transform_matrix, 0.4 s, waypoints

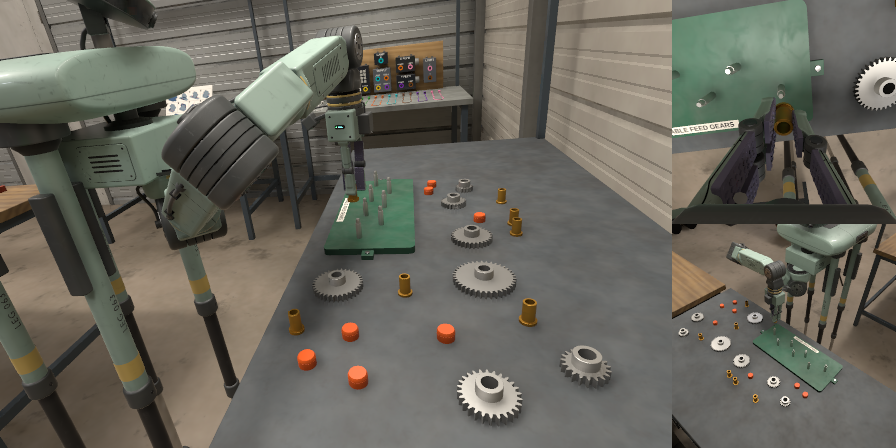R 524 100 135, 0 0 -100, -15 -99 0, 16. Base. Camera 639 -640 387, -19 89 -41, 98 16 -11
matrix: 0.989 -0.145 -0.003 0.524 -0.145 -0.989 -0.001 0.100 -0.003 0.002 -1.000 0.135; gripper: 0.016
base: 0.000 0.000 0.000

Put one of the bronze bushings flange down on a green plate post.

matrix: 0.989 -0.145 0.002 0.528 -0.145 -0.989 0.000 0.103 0.002 0.000 -1.000 0.103; gripper: 0.008
